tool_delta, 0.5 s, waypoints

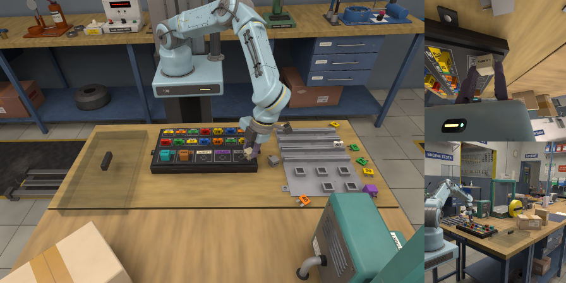R 101 558 576, -20 97 -11, 48 0 -88, 31. Base. Camera 1485, -3 66 75, 100 5 0

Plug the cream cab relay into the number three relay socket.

R505501506501455501500 B500500500
